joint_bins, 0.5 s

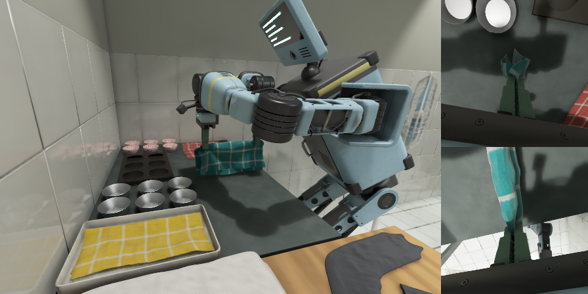R joints 130 -3 -84 101 97 -95 90, 356 99 134, 1 -1 -100, 26 -97 1, 3. L joints 124 31 -79 92 -89 101 -104, 549 146 134, 0 0 -100, 25 -97 0, 2. Torso joints 319. Base. Camera 516 861 357, -3 -95 -30, -100 2 3

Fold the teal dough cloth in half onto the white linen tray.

129 114 130 114 128 128 130 13 128 141 131 137 130 131 124 2 128 128 128 128
